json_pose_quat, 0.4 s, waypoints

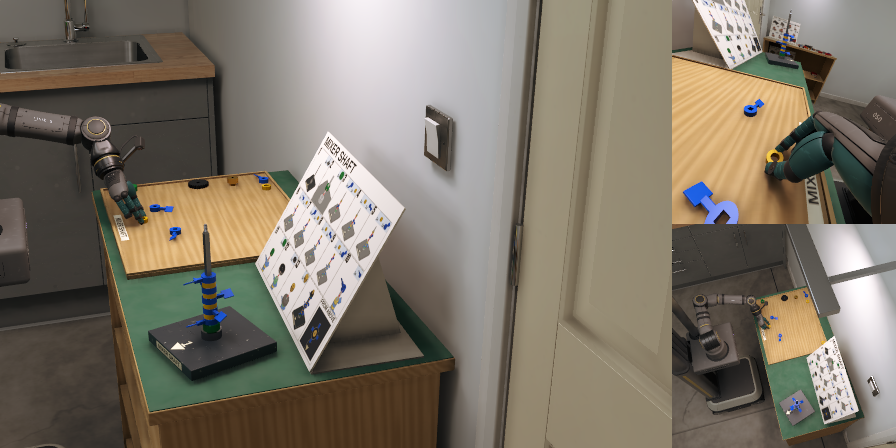R 413 104 22, 48 -16 -87, -31 -95 0, 9, tips 13 22 105, 13 51 107, 6 36 62. Base. Camera 212 -1771 760, 30 87 -38, 94 -33 0
{"arm": {"position": [0.413, 0.104, 0.022], "rotation": [0.042, 0.954, -0.151, 0.256], "gripper": 0.009, "thumb": [0.013, 0.022, 0.105], "index": [0.013, 0.051, 0.107], "middle": [0.006, 0.036, 0.062]}, "base": [0.000, 0.000, 0.000]}

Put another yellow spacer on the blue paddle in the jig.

{"arm": {"position": [0.414, 0.101, 0.039], "rotation": [0.041, 0.954, -0.151, 0.255], "gripper": 0.000, "thumb": [0.013, 0.028, 0.103], "index": [0.014, 0.043, 0.104], "middle": [0.006, 0.036, 0.058]}}
